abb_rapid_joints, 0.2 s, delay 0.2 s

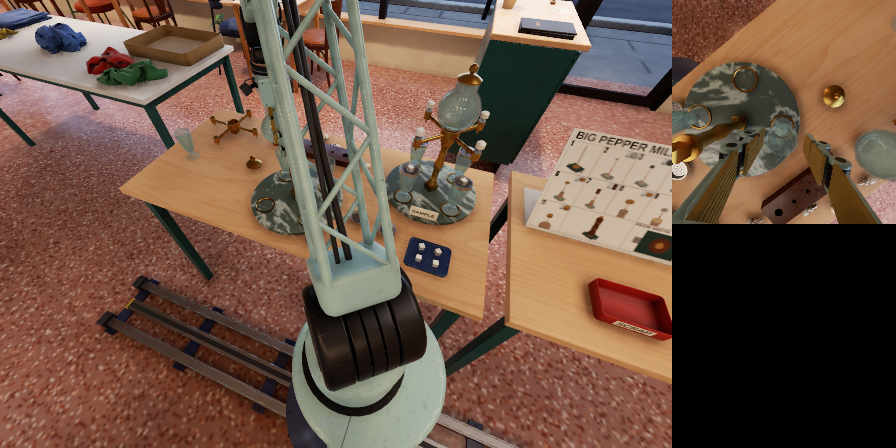R joints 50 32 112 1 35 -94, 484 -530 163, 1 0 -100, 70 -72 1, 71. Torso joints 54. Base. Camera 8 140 727, 24 -58 -78, -93 -38 0
MoveAbsJ [49.6,32.4,112.0,0.5,35.2,-94.3], vmax, fine, tool0;
g_MoveTo 70.6;
Set_torso [54.2];
Set_base [0.0,0.0,0.0];

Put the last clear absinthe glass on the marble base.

MoveAbsJ [44.3,33.6,103.3,0.3,42.8,-88.8], vmax, fine, tool0;
g_MoveTo 77.6;
Set_base [0.1,0.0,0.0];
